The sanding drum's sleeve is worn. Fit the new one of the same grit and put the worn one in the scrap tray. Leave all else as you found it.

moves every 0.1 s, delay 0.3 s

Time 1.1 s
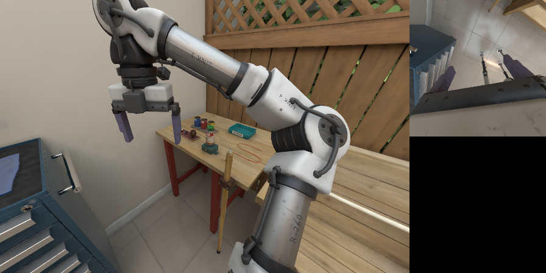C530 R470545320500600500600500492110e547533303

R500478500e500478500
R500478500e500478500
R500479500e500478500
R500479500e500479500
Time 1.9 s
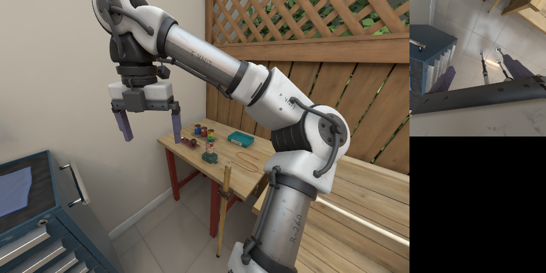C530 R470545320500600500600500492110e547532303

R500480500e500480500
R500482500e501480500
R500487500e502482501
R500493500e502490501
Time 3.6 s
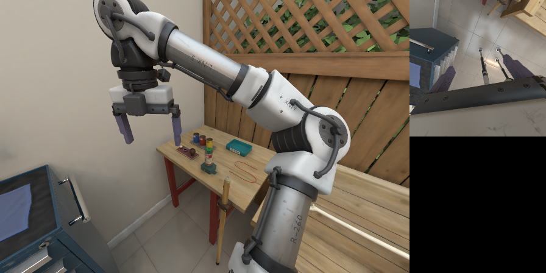C530 R470547320500600500600500492110e547532301

B561525478
B564526477
B565527476
B565526476
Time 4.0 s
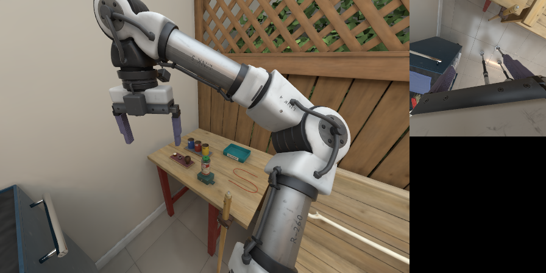C530 R470547320500600500600500492110e548532300

B564526476
B561524477
B556523479
B550521482
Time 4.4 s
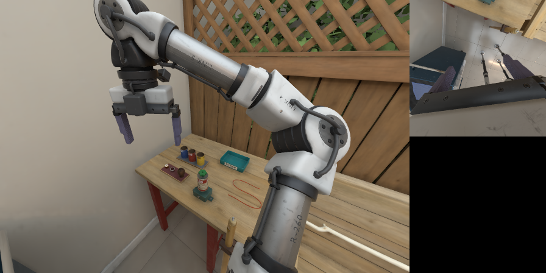C530 R470547320500600500600500492110e548532300

B543518484
B535514487
B527511490
B518508493
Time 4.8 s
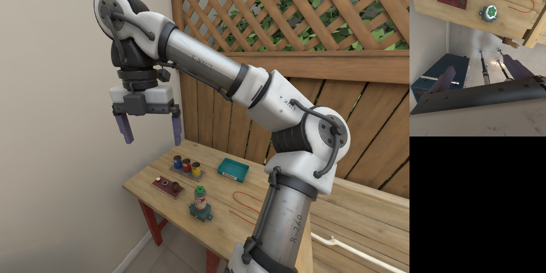C530 R470547320500600500600500492110e548532300

hold
hold
hold
hold
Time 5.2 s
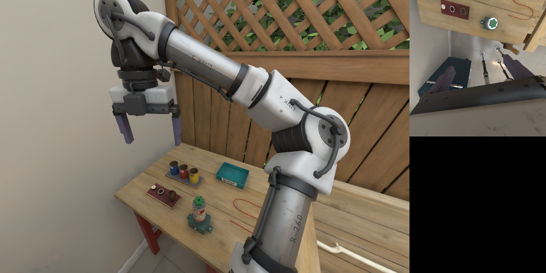C531 R470547320500600500600500492110e548532302

hold
hold
hold
R503507502500514500460
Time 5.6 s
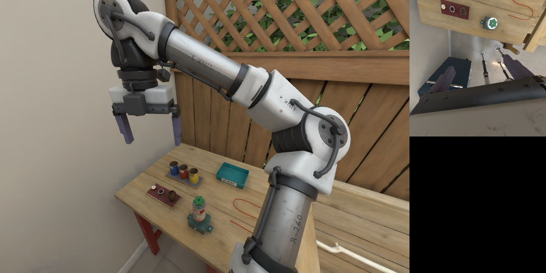C530 R470547320500600500600500492110e547532303

R506516504500528500500
R510522505500540500500
R511524506500546501500e516500486
R511526507500549501500e515517502
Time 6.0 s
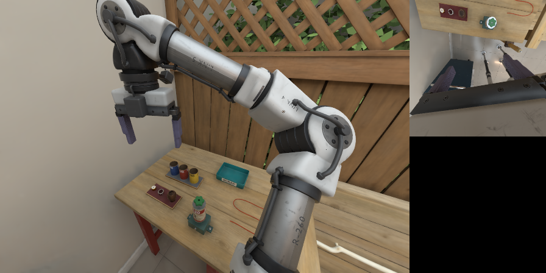C530 R471549321501600500598500479110e548532302

R510527507500549501500e514518504
R511527507500549500500e513515500
R511526506500549500500e512513499
R511526507500549500500e512511496
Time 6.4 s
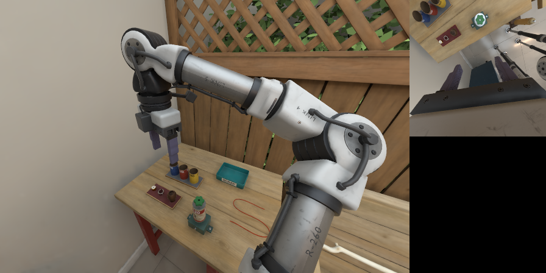C530 R475560323500600500564500423070e555533297

R511526508500550500500e512511496
R511526507500550500500e512509495
R511526506500549500500e512510495
R511526506500549500500e511512497
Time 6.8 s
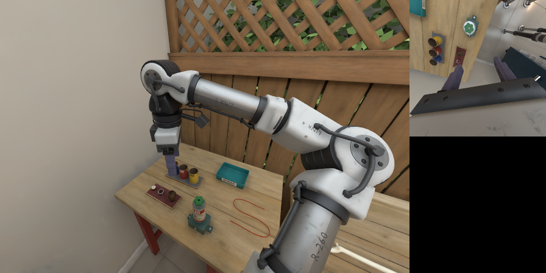C530 R480571326500600500498500400070e560538296

R511527507500550500500e511510495
R511526507500550500500e510513498
R511526507500549500500e509508494
R511526507500549501500e510512496
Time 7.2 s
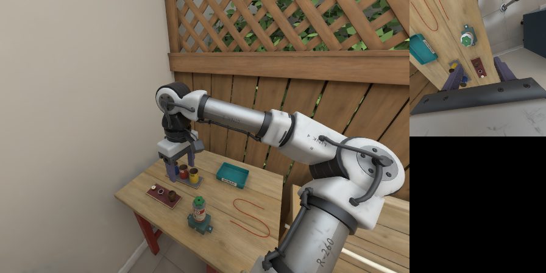C530 R484580329500600500440500420070e565543295

R511526507500549500500e509508494
R511526507500549500500e508513498
R511526506500550500500e507509496
R510526506500550500500e508510497
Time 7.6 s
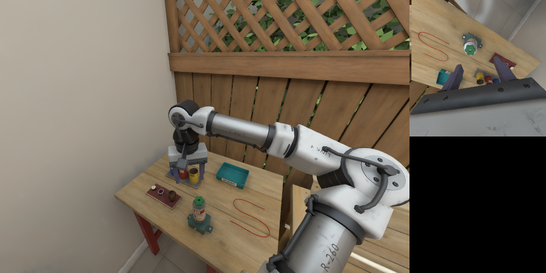C530 R489593332500600500401500489070e569548293

R511526507500548500500e507510497
R509523506500541500500e505506496
R507517504500532500500e502499495
R504508502500518500500
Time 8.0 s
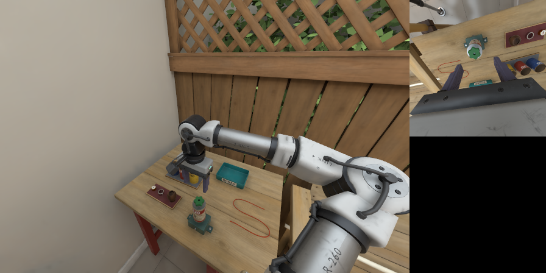C530 R494604335500600500418500557070e573552291

R502502501500507500500
hold
hold
R498511495500501500482
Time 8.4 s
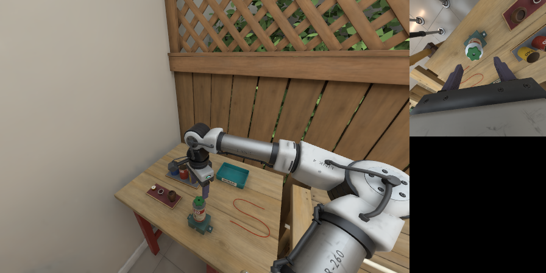C530 R497610336500600500446500584070e574553290

R498521492500503500500
R499526492500503500500
R499526496
R499524498
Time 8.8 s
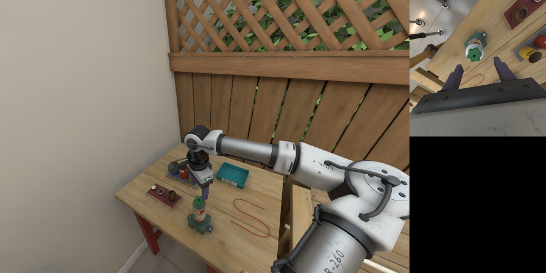C530 R496613335500600500448500585070e574553290

R500520499
R500512499
R500504500
hold
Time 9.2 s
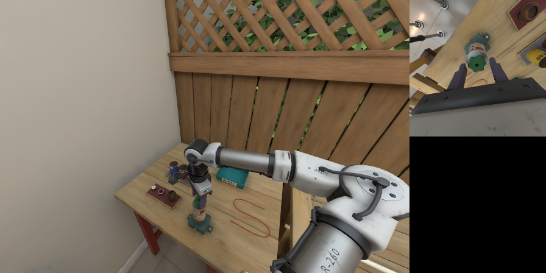C530 R496622333500600500449500586052e575556290

hold
R500500500500501500472
hold
R500500500500500500500
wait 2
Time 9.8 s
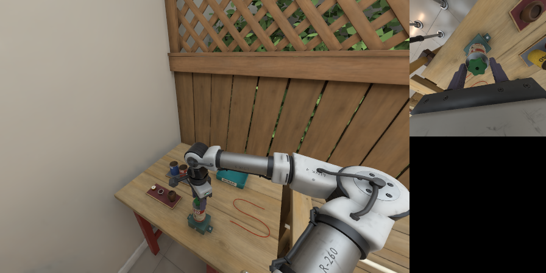C530 R496625333500600500450500586052e575557291

hold
hold
hold
R500499501500491500500
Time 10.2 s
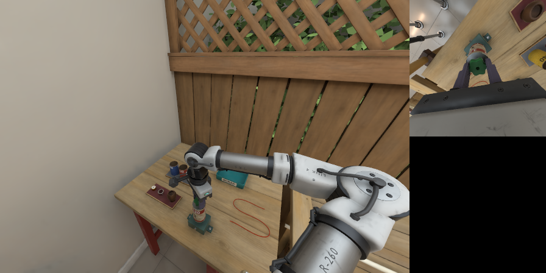C530 R496625333500600500450500586036e575557291

R500499501500475500500
R500498501501459500500
R500498501501448500500e503518504
R499497501501442500500
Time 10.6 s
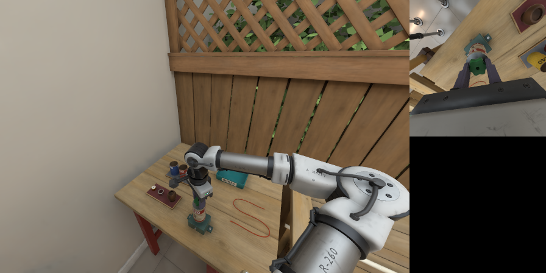C530 R496625333500600500442500581035e575558291

R499497501501440500500
R499496501501440500500
R499496501501440500500e501517504
R499496501501440500500
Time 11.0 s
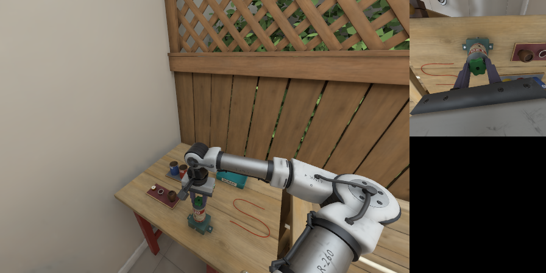C530 R496625333500600500402500519035e577564292

R499496501501440500500
R499496501500440500500
R499496501500441500500
R499496501500441501500
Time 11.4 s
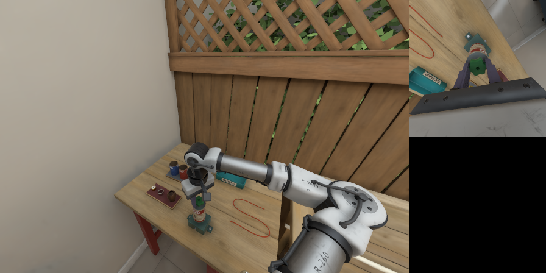C530 R496625333500600500416500446035e577571294

R499496501500440501500
R499496501500440501500
R499496501500440501500e501497499
R499496501500440501500e499495500
